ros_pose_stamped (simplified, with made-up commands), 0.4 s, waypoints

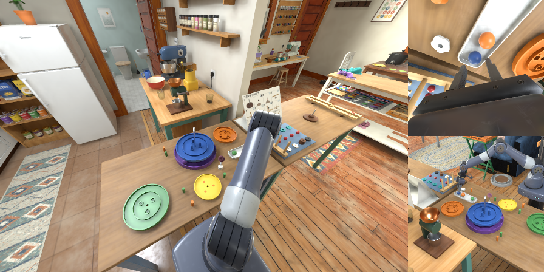R 448 -536 66, 20 -16 -97, 66 75 1, 45. Base. Head -30 42. Camera 14 110 749, 65 -37 -67, -49 -87 0
pose: {position: {x: 0.4477, y: -0.5362, z: 0.0657}, orientation: {x: 0.352, y: 0.927, z: -0.042, w: 0.122}}
gripper: {position: 0.0454}
base: {forward: 0.0000, left: 0.0000, turn_left: 0.000}
head: {pan: -0.516, tilt: 0.734}

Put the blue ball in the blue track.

pose: {position: {x: 0.4492, y: -0.5389, z: 0.0285}, orientation: {x: 0.353, y: 0.927, z: -0.042, w: 0.122}}
